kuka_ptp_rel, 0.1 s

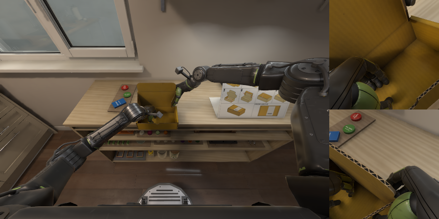R joints 102 27 -120 80 122 -38 33, 547 -44 967, -39 40 -83, 91 28 -29, 37, tips 13 17 124, 21 70 125, 4 68 125, -13 65 122, -28 67 109. L joints 38 28 -51 108 25 -76 47, 494 68 866, 1 -11 -99, -98 19 -3, 25, tips 14 -29 123, 21 -68 125, 4 -71 124, -12 -70 121, -27 -73 109. Torso joints 441. Base. Head 0 49. Camera 98 -1 1407, 66 0 -75, 0 -100 0

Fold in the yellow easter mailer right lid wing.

R: PTP_REL {A1 1.09, A2 0.26, A3 -1.45, A4 2.03, A5 -2.12, A6 3.13, A7 2.84}
R: GRIP(16.9)
R: SET_thumb({thumb_x 0.5, thumb_y 2.9, thumb_z -0.5})
R: SET_index({index_x -0.5, index_y -1.6, index_z -0.5})
R: SET_middle({middle_x 0.0, middle_y -1.2, middle_z -0.5})
L: GRIP(26.3)
